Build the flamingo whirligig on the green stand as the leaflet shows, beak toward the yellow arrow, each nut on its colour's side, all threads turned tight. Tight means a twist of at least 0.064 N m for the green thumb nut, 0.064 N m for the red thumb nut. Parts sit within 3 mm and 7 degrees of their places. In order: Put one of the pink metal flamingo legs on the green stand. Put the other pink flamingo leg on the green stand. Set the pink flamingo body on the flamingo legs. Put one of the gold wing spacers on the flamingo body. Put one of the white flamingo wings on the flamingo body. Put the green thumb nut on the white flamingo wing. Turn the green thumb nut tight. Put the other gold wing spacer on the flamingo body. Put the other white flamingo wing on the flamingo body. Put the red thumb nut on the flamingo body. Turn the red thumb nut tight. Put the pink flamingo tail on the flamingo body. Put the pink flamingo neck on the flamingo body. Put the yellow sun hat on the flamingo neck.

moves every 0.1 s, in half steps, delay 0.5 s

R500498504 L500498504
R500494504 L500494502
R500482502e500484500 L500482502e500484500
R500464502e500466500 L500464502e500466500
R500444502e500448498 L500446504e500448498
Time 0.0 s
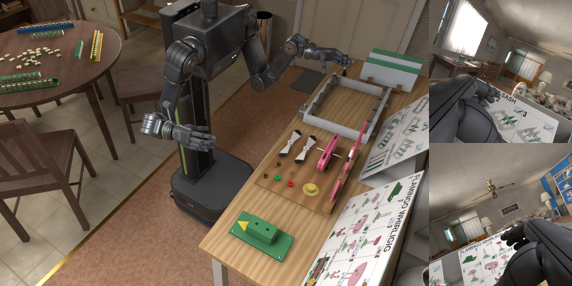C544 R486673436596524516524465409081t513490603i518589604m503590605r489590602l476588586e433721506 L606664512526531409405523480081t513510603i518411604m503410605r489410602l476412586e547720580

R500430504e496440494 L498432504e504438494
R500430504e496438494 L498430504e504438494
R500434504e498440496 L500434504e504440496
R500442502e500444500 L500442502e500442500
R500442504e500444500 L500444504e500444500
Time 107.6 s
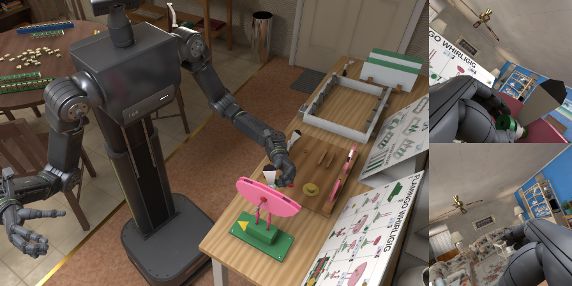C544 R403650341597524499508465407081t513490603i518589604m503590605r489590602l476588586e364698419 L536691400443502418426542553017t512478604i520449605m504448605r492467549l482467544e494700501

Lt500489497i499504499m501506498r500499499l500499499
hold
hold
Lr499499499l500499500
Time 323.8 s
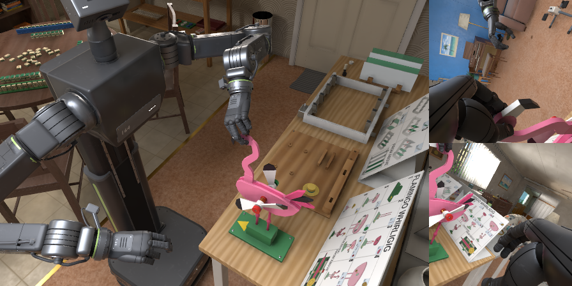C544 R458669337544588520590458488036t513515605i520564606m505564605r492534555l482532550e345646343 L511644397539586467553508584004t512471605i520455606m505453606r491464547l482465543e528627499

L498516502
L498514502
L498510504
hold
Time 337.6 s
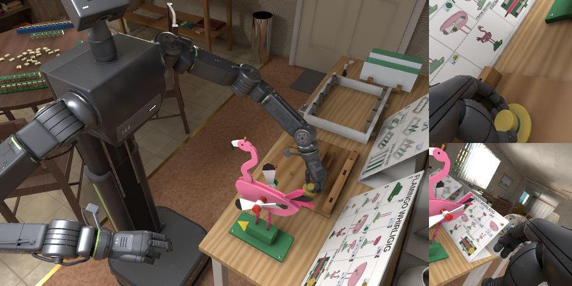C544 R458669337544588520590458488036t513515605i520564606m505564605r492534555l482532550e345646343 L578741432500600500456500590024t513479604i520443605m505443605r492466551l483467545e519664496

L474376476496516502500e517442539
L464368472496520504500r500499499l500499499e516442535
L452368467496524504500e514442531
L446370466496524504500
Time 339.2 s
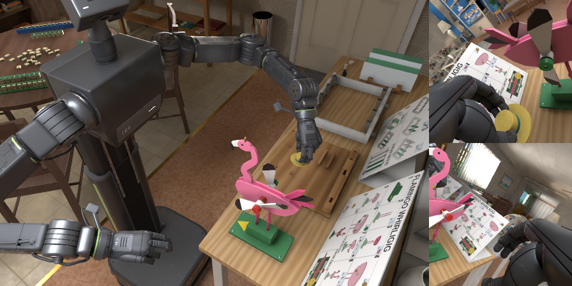C544 R458669337544588520590458488036t513515605i520564606m505564605r492534555l482532550e345646343 L556681417497600494485505599024t512479604i520443605m505444605r492465547l482465543e524640510

L420382471494518500500
L416388468496520500500
L406400462502522498500
L399412457506522498500e508436434
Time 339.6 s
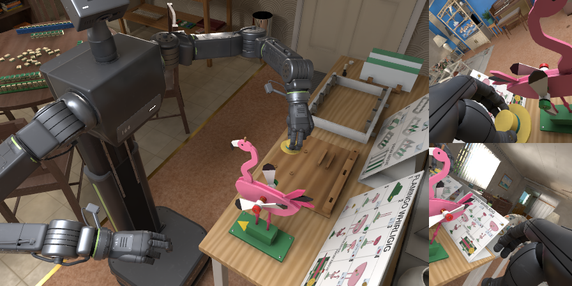C544 R458669337544588520590458488036t513515605i520564606m505564605r492534555l482532550e345646343 L544658412496599490495510599024t512479604i520443605m505444605r492465547l482465543e526631508

L391436451514524495500e503416430
L393464451518522495500e497412430
L418502464516516495500
L449530481510510497500
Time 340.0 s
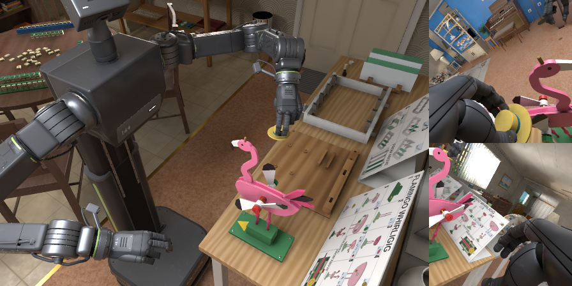C544 R458669337544588520590458488036t513515605i520564606m505564605r492534555l482532550e345646343 L532640406495599488505512599024t512479604i520443605m505444605r492465547l482465543e528625502

L478534495
hold
hold
hold
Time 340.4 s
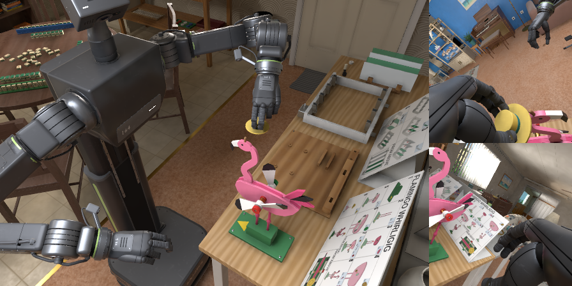C544 R458669337544588520590458488036t513515605i520564606m505564605r492534555l482532550e345646343 L517631399497600494517506598024t512479604i520443605m505444605r492465547l482465543e528615494

hold
L498500502
L500504504
L502508506
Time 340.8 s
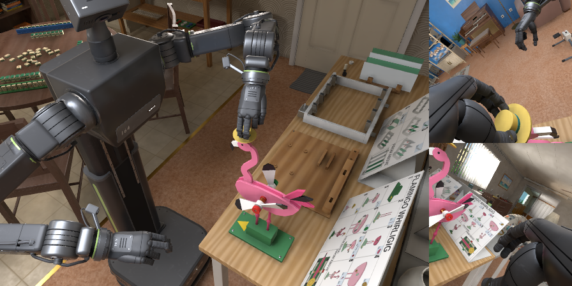C544 R458669337544588520590458488036t513515605i520564606m505564605r492534555l482532550e345646343 L511635397498600499521501598024t512479604i520443605m505444605r492465547l482465543e528613490

L503510508
L502510506
L500510504
L500510504
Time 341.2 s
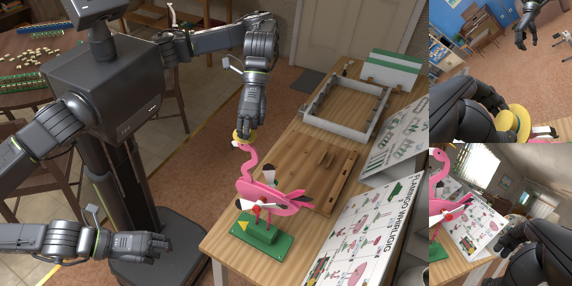C544 R458669337544588520590458488036t513515605i520564606m505564605r492534555l482532550e345646343 L511635397498600499521501598024t512479604i520443605m505444605r492465547l482465543e528614490

L500510504
L500512504498500498500
L500512506
L500514506496500498500
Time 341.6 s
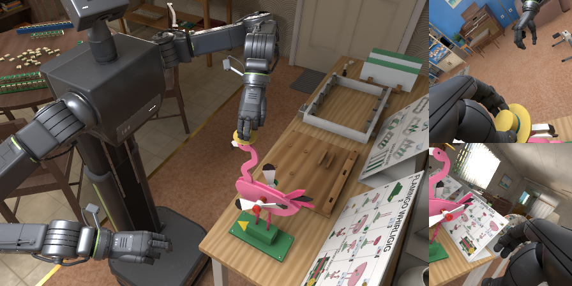C544 R458669337544588520590458488036t513515605i520564606m505564605r492534555l482532550e345646343 L511637397498600499521501598024t512479604i520443605m505444605r492465547l482465543e528614491

L500514506
L498512504498500498500
hold
hold
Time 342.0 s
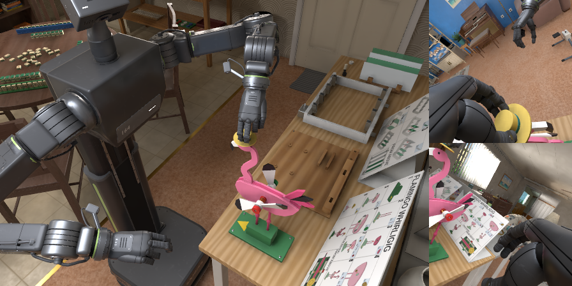C544 R458669337544588520590458488036t513515605i520564606m505564605r492534555l482532550e345646343 L511638397498600499521501598024t512479604i520443605m505444605r492465547l482465543e528615491

hold
hold
hold
L500500504
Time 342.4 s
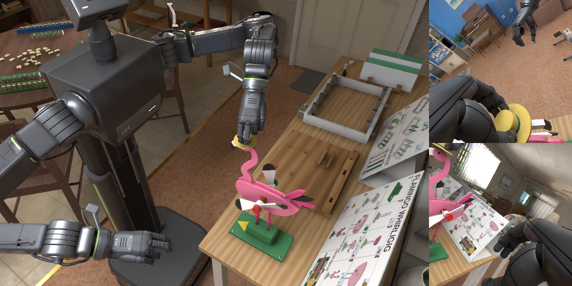C544 R458669337544588520590458488036t513515605i520564606m505564605r492534555l482532550e345646343 L512641397499600497521503598024t512479604i520443605m505444605r492465547l482465543e528617492

L500502506
hold
hold
L500500504
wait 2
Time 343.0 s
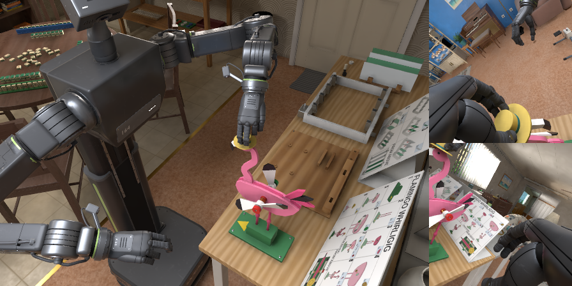C544 R458669337544588520590458488036t513515605i520564606m505564605r492534555l482532550e345646343 L511641398500600498521502598023t512479604i520443605m505444605r492465547l482465543e528617492

Lt500494499i500503500m500503500
Lt500499500i500501500m500501500
Lt500501500i500499500m500499500
Lt500501500i500498500m500499500
L500500502t500501500m500498500
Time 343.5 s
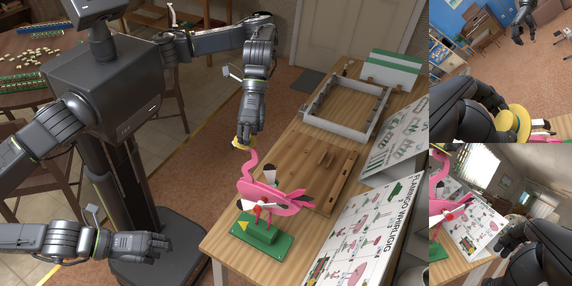C544 R458669337544588520590458488036t513515605i520564606m505564605r492534555l482532550e345646343 L511641398500600498521502598023t512479604i520443605m505444605r492465547l482465543e528617493

Lt500501500
hold
Lm500499500r500500501l500500501
Li500499500r500500503l501502502
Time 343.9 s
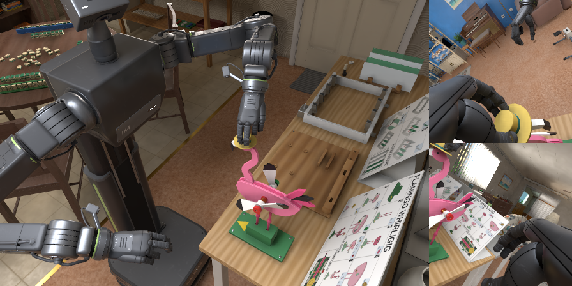C544 R458669337544588520590458488036t513515605i520564606m505564605r492534555l482532550e345646343 L511641398500600498521502598026t512481605i520442605m505442606r492465547l482465543e528617493

Lr500501503l500501504
Lr500501506l500501503
Lr500501504
Lr500500504l500500501
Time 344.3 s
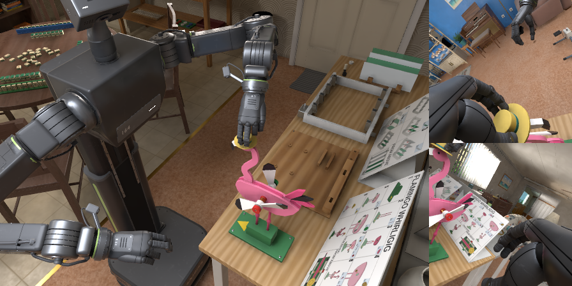C544 R458669337544588520590458488036t513515605i520564606m505564605r492534555l482532550e345646343 L512641398500600498521502598028t512482605i520441605m505441606r492465548l482465543e528617492

Lr500500502l500500501
Ll500500501
Ll500500501
Ll500500501
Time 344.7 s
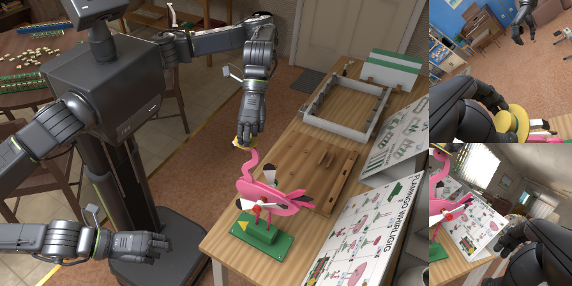C544 R458669337544588520590458488036t513515605i520564606m505564605r492534555l482532550e345646343 L512641398500600498521502598029t512482605i520440606m505440606r492466553l482467547e528617492

Ll501500501
Li500499500m500499500l501500501
Lt500506500i500494500m500494500l500500501
Li500493500m500493500l500500501
Ll500500501
hold
Lm500499499
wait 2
